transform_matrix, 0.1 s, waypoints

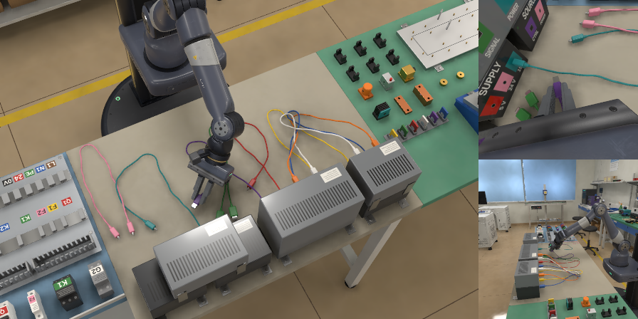R 630 -154 40, 33 -55 -76, -86 -51 0, 15. Base. Camera 1267 -398 1503, -42 24 -88, 46 89 2
matrix: 0.390 -0.859 0.333 0.630 -0.656 -0.512 -0.554 -0.154 0.647 -0.002 -0.763 0.040; gripper: 0.015
base: 0.000 0.000 0.000

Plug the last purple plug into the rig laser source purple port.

matrix: 0.506 -0.751 0.424 0.628 -0.579 -0.661 -0.478 -0.168 0.639 -0.003 -0.769 0.070; gripper: 0.000
